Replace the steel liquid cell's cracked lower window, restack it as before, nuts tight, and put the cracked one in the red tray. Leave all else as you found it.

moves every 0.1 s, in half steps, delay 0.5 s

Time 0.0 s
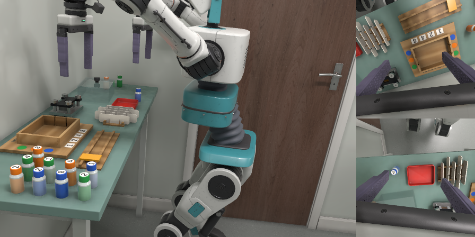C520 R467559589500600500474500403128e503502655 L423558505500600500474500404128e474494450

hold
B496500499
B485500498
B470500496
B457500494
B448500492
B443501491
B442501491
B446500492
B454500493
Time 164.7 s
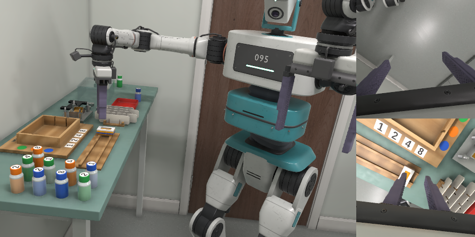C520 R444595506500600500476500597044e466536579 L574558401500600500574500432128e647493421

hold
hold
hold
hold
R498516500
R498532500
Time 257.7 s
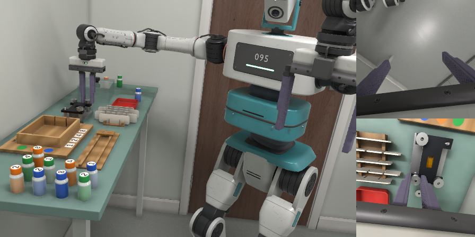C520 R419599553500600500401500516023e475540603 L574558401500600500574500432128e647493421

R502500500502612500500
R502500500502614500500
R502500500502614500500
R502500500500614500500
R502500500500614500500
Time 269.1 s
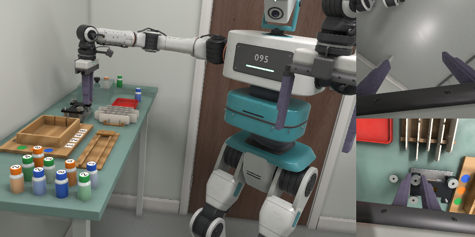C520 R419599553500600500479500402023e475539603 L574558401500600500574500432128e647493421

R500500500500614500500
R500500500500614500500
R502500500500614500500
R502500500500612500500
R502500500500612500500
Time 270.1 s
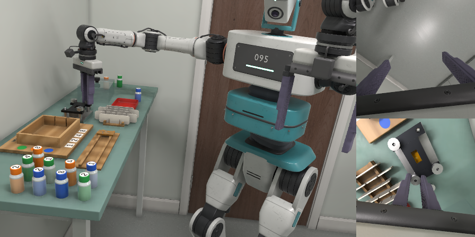C520 R419599553500600500424500565023e475539603 L574558401500600500574500432128e647493421

R502500500500612500500
R502500500500614500500e498494500
R502500500500614500500
R502500500500614500500
R502500500500614500500
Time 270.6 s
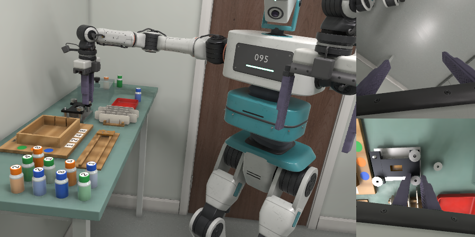C520 R419599553500600500534500594023e475540603 L574558401500600500574500432128e647493421

R502500500500606500510
R500500500500564500500
R500500500500522500500
hold
hold
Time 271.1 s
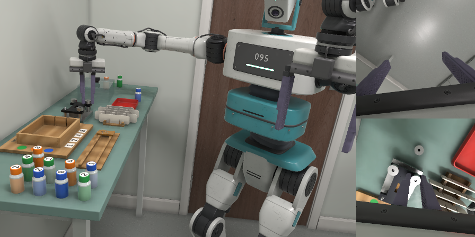C520 R419599553500600500597500525023e475539603 L574558401500600500574500432128e647493420

hold
R500500500500492500500
R500500500500450500500
R500500500500406500500
R500500500500386500500
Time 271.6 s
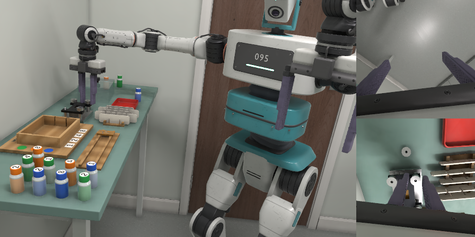C520 R419599553500600500597500474033e475539603 L574558401500600500574500432128e647493420

R500500500500384500500
R500500500500384500500
R500498500500384500500
R500500500500382500500
R500500500500382500500e500494500 Le500500502
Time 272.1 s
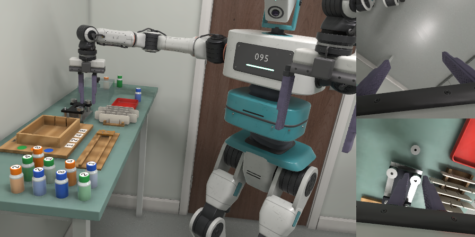C520 R419599553500600500598500522033e475540603 L574558401500600500574500432128e647493420

R500500500500384500500
R500498500498384500500
R500500500500384500500
R500500500500384500500
R500500498500384500500
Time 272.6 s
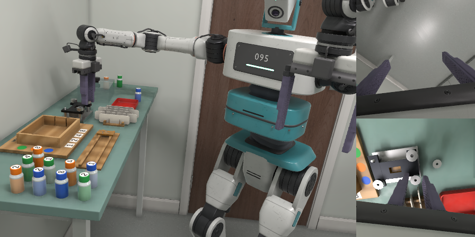C520 R419599553500600500522500598033e475540603 L574558401500600500574500432128e647493420

R500500500500384500500
R500500500500382498500
R500500500500382498500
R500502500500384500500
R500500500500384500500
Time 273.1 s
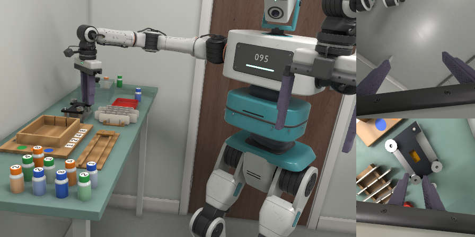C520 R419599553500600500430500571033e475539603 L574558401500600500574500432128e647493421

R500500500500384500500
R500500500500384500500e500494502
R500500502500384500500
R500500500500386500500
R500500500500400498500
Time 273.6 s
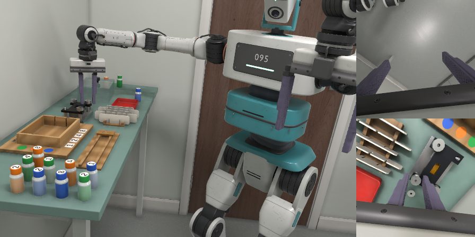C520 R419599553500600500410500457033e475540603 L574558401500600500574500432128e647493421

R500500500500422498467
R500500500500454500500
R500500500500482500500
hold
hold
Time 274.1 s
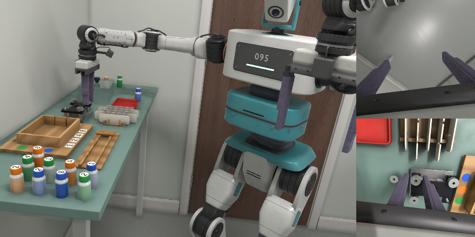C520 R419599554500600500487500401033e475539603 L574558401500600500574500432128e647493421

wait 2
R500500500500548500500
R500500500500594500500
R500500500500608500500
R500500500500610500500
R500500500500610500500
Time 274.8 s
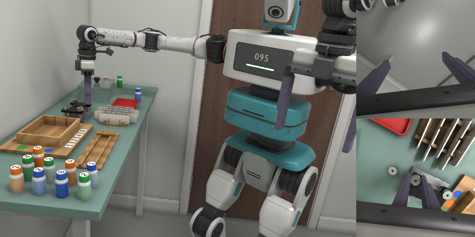C520 R419599553500600500526500403023e475539603 L574558401500600500574500432128e647493421

R500500500502610500500
R500500500502610500500
R500500502500610500500e500492502 Le500500502
R500500502500610500500
R500500502500610500500
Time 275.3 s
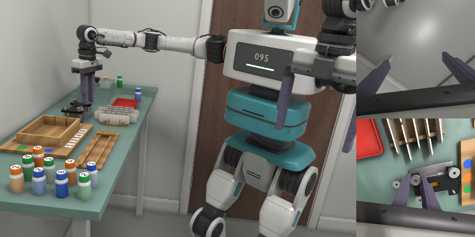C520 R419599553500600500460500408023e475539603 L574558401500600500574500432128e647493421

R502500500502610500500
R502500500502610500500
R502500500500610500500
R502500500500610500500
R502500500500610500500
